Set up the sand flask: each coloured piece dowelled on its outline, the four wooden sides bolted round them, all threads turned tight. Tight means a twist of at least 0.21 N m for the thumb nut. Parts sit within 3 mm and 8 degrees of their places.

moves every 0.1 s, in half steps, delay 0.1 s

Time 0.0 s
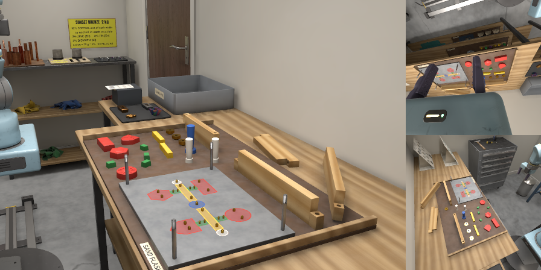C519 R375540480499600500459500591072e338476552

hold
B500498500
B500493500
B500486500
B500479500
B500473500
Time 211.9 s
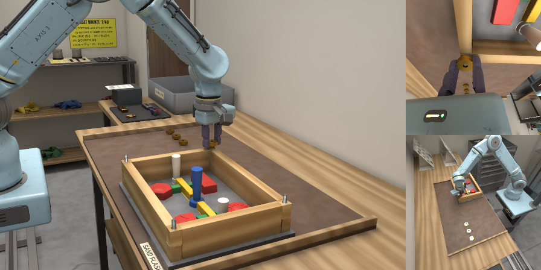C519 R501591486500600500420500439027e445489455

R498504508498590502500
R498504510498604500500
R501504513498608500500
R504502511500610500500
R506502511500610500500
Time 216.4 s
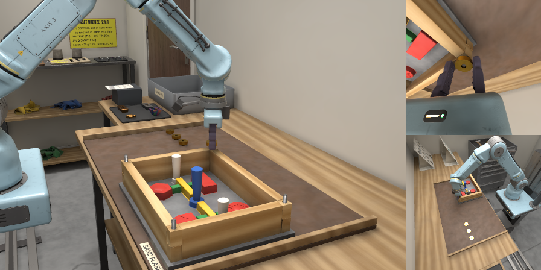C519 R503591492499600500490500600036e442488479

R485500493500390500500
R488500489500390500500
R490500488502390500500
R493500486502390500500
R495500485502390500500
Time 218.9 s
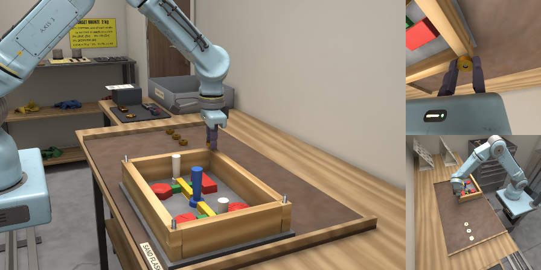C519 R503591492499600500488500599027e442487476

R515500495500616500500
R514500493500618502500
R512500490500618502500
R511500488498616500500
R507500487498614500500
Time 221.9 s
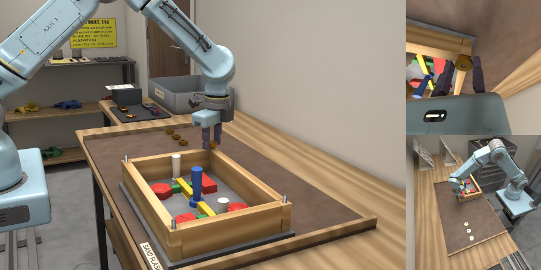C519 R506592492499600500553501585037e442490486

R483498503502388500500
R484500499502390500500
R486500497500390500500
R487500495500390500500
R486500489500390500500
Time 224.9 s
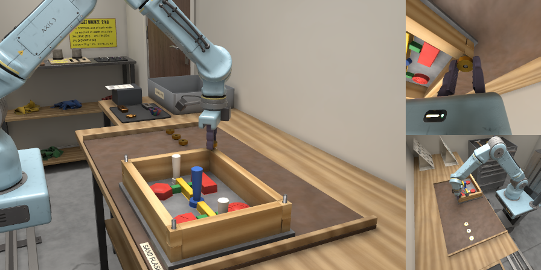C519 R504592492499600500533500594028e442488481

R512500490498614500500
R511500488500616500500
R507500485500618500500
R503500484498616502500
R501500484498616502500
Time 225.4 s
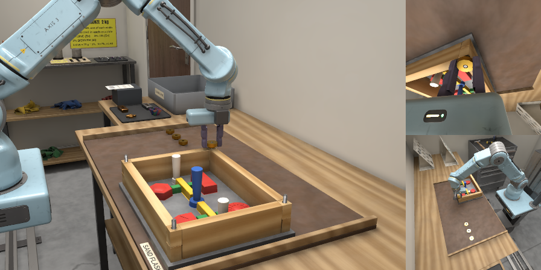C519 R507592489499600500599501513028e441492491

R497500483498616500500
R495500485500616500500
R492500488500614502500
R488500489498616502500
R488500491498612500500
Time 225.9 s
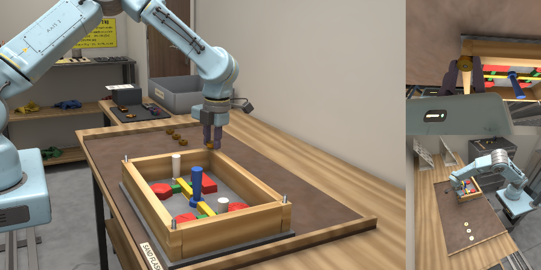C519 R505592485499600500556501417028e439496502

R491500494500578500500
R495500497500534500500
hold
hold
R505500497500464500509
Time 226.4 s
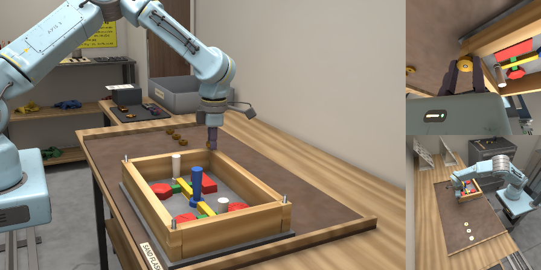C519 R504591485499600500512500401028e437499509

R509500496500428500500
R512500501500406500500
R512500509500394500500
R512500513500388500500
R509500514500386500500
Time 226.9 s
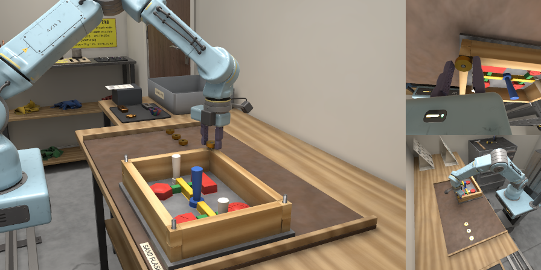C519 R506592485499600500578500437037e439496501

R505498515500386500500
R501500516502388500500
R499500516502388500500
R495500515500388500500
R491498514500388498500
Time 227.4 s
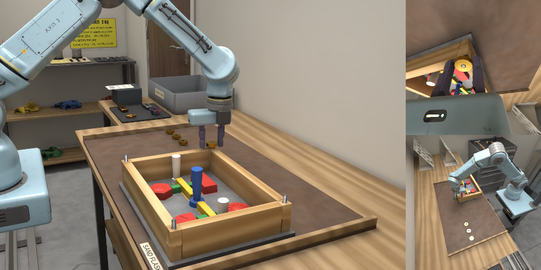C519 R507592490499600500592501539037e441492491

R489500512502390500500
R488502508500388500500
R485500505500392500500
R483498503500390500500e501488455
R484500499500390500500
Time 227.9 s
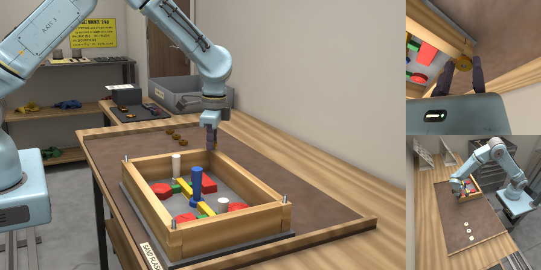C519 R504592492499600499511501599037e442489481

R485500495502388500500
R485500493502388500500
R488502489500388500500
R490500488500388500500
R493500486502388500500
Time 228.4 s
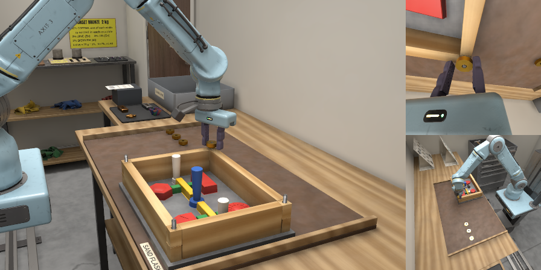C519 R500592491499600499417500556037e443487469

R497500485502394500500
R501500488500410500500
R502500492500438500489
R502500498500496500500
R503500505500554500500
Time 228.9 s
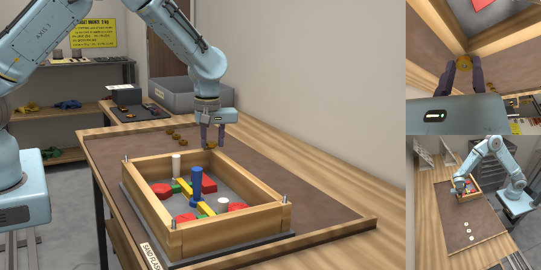C519 R500592488499600499401499483029e444488459

R502500511500588500500
R503500513500602500497
R506500511498608500500
R510500512498608500500
R510500508500610500500
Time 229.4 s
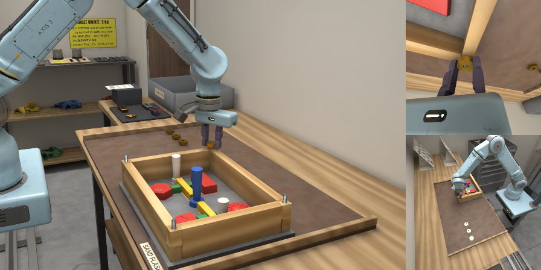C519 R501592490499600499424500565027e443487468

R513500507500608500500
R514500503498606500500
R514500501498608500500
R515500499500608500500
R515500495500608500500
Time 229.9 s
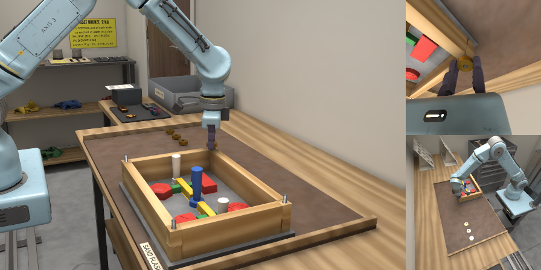C519 R504592492499600500517500599027e442488479

R514500493498606500500
R512500490498606500500
R509500488498608500500
R507500485500606500500
R505500485500608502500
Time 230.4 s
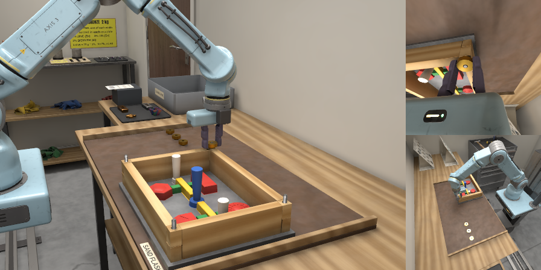C519 R506592490499600500593501537027e441491489

R501500484498608502500
R499500485498608500500
R495500485498606500500
R493500486500606500500
R490500488500608502500
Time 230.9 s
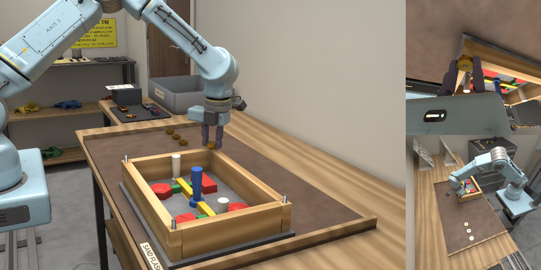C519 R506592486499600500580501439028e440495499

R490500492498606502500
R489500494498598502500
R493500496500562500500
hold
hold
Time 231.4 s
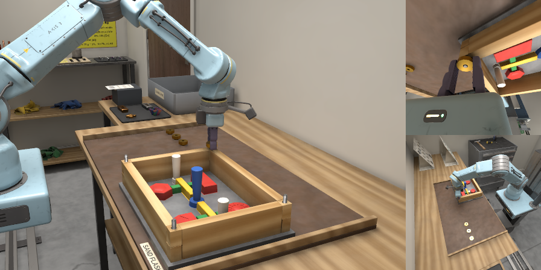C519 R504592485499600500513500401028e438499509

R500500498498500500500
hold
hold
R505500497500466500509
R509500496500430500500
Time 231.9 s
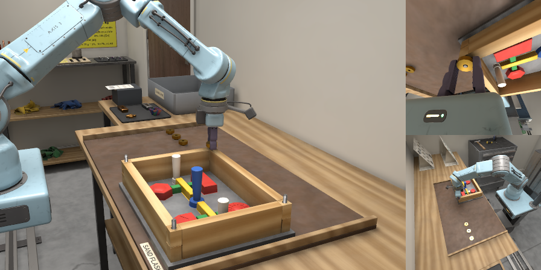C519 R504592485499600499516500401028e437500510

R512500501502406500500
R512500509502394500500
R512500513500390500500
R509500514500388500500
R504500517502388500500
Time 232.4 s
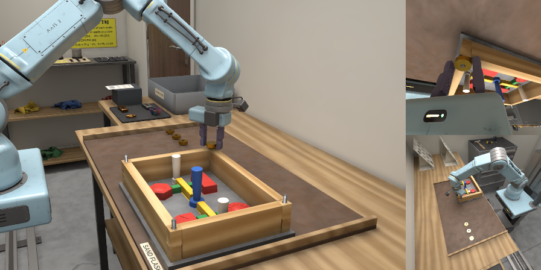C519 R507592486499600499590501456037e440495499

R501500516502390500500
R499498516500388498500
R495500515500390498500
R491500514500386500500
R489500512500390500500
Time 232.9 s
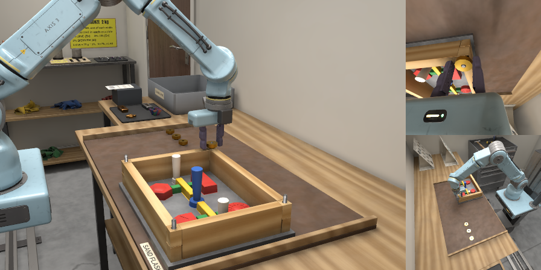C519 R507592491499600500582501558037e441491489

R488500510500390500500e503488456
R485500505502388500500e504488454
R484500501502390500500e502490460
R484500501500388500500
R484500497500388500500
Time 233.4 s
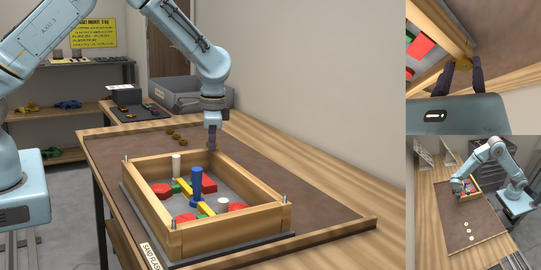C519 R503592492499600500489500599037e442488478

R485500493500390500500
R488500489500390500500
R490500488502388500500
R493502484502388500500
R495500485500392500500
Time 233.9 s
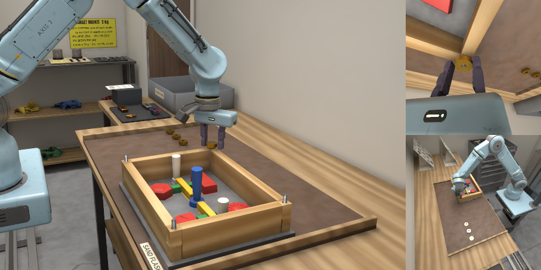C519 R500592490499600500408499538037e443487467

R501500488500412500500
R504500491500434500500
R503500495500464500500
R500500498500490500500
hold
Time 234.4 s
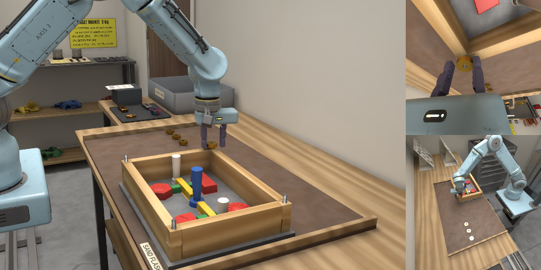C519 R500592487499600499403499477037e444488459

R500500500
R500500500502500500463
hold
R500500500500500500500
hold
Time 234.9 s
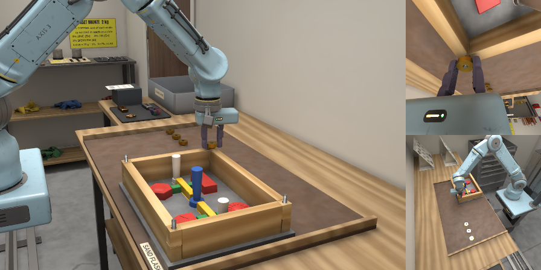C519 R500592487499600500403499477028e444488458

R498500500500506500500
R499500504500532500500
R500498508498564500500
R502498511498588500500
R503498513500600500500
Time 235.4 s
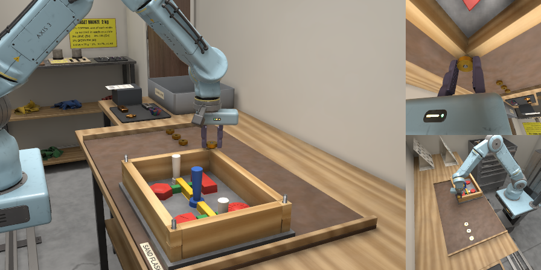C519 R500592489499600500401499511027e444488461

R506498511500604500500
R508498510500608500500
R510498508498608502500
R511498506498608502500
R513498505500608500500
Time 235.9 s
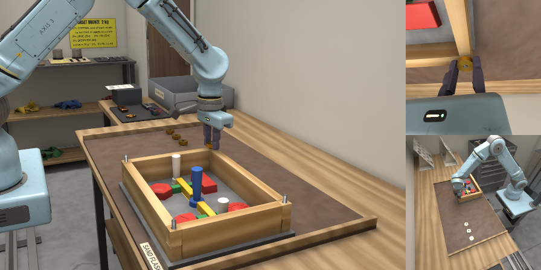C519 R502592491499600500455500589027e442487472

R514498501500608500500
R515498497498606500500
R513498495498606500500
R512498492498606500500
R510498490498606502500
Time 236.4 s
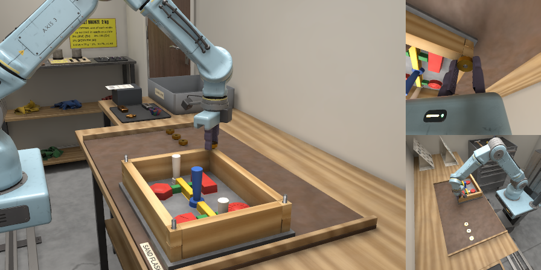C519 R505592491499600500553500585027e442489483

R509500488498608502500
R507500487498608502500
R503500484498608502500
R501500484498606502500
R497500485498606502500
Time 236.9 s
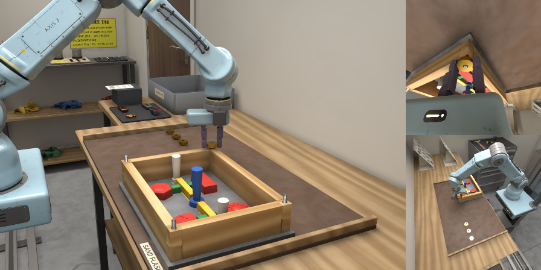C519 R507592488500600500600500498027e441492493

R495500485500606502500
R493500486500606502500
R490500488500606502500e493514533
R490500492500594502500
R491498494500580502500
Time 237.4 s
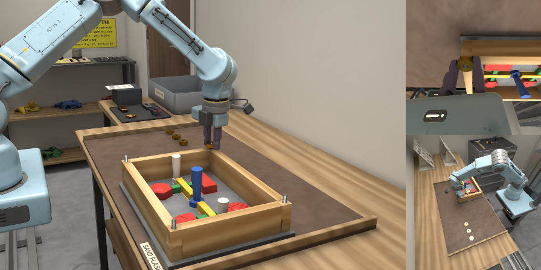C519 R505592485500600500553500415027e439496503

R493498494500550502500
hold
hold
R498498498500502500510
R498498498500502500508
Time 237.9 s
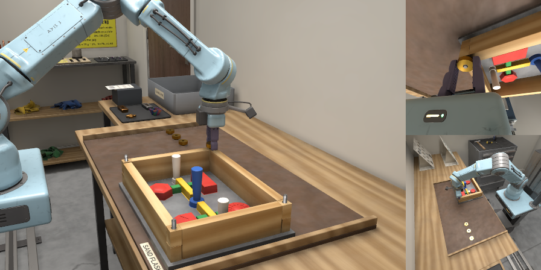C519 R504592485499600500526500404027e438498507

hold
hold
R500498500
R500478498
R499460504500494500500
R488468536500472500500
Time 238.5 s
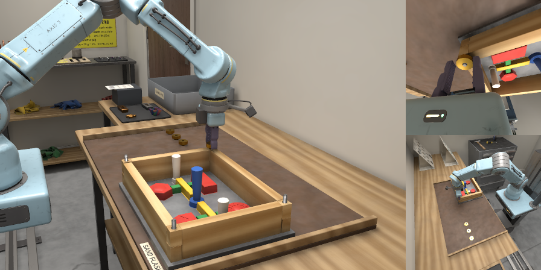C519 R504590484499600500526500403035e437497507

R476488573500448500500
R471504588500424500500
R471512588500408500500
R474514582500404500500
R475514581500400500500
